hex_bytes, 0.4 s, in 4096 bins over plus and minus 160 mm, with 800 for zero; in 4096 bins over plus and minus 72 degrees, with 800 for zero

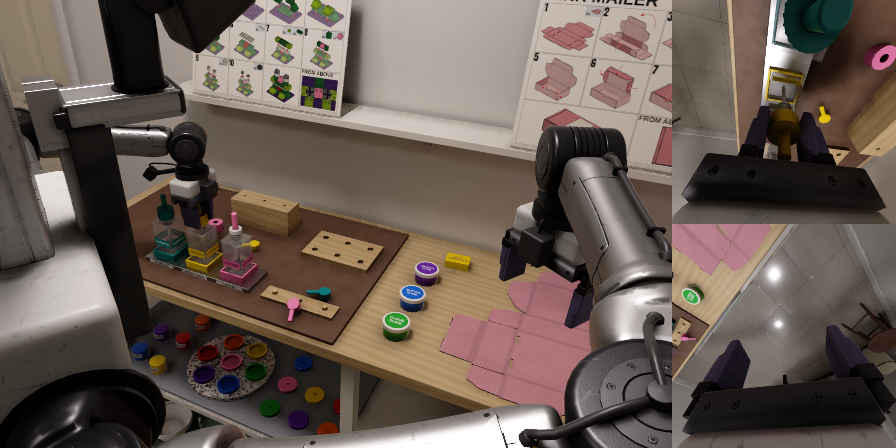R 262 401 528, 0 100 0, 50 0 -87, 94. L -296 584 1022, 0 100 0, 42 0 91, 35. Base. Camera 728, 0 51 86, 100 -1 0

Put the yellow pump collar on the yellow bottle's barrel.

8008008008008008000008018197F57FD8029B2ADF800800800
